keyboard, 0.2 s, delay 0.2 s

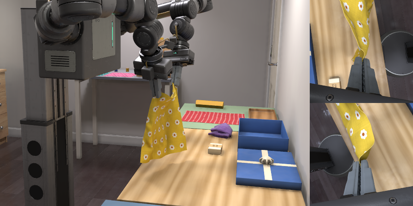R 9 239 1315, 13 91 40, 88 8 -46, 2. L 77 238 1527, -12 91 -40, -84 12 54, 2. Base. Camera 523, 0 20 98, 100 -1 0

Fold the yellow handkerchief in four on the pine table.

R> a1 r3 s4 q2 l1 x1 L> a2 r3 s2 k1 e1
